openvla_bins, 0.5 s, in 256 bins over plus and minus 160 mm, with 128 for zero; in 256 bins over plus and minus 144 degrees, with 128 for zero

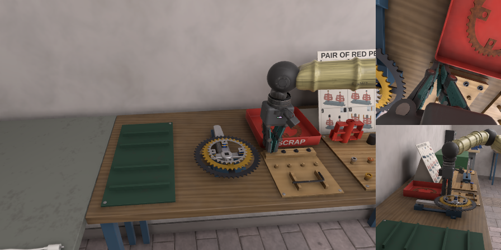R 268 61 840, 2 84 54, 100 -6 5, 8. Camera 558, -2 -84 -55

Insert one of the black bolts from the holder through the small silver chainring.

116 88 94 128 126 127 0
